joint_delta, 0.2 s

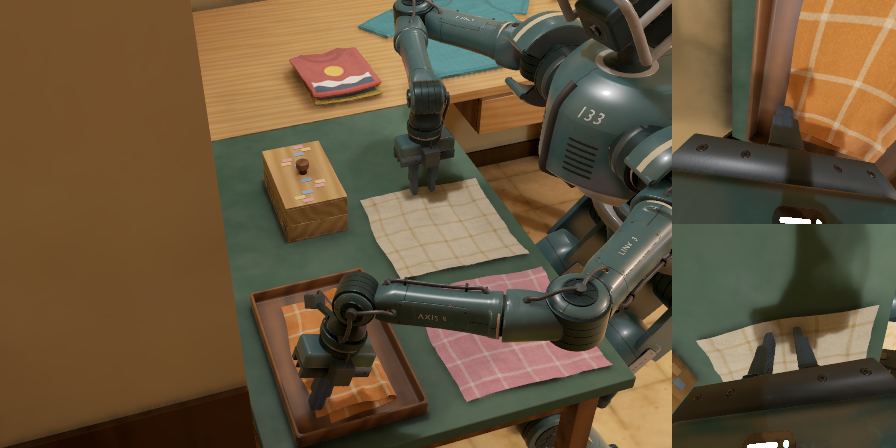R joints 87 60 -93 137 -95 87 -13, 305 -199 23, 0 0 -100, -100 0 0, 27. L joints 83 34 -84 63 74 -72 -60, 655 262 22, 32 0 -95, -95 0 -32, 0. Torso joints 263. Base. Camera 835 1088 1062, -20 -75 -63, -96 28 -3

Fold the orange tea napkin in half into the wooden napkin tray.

R500499500499501500500500 L497506500503501500497500 B500500500
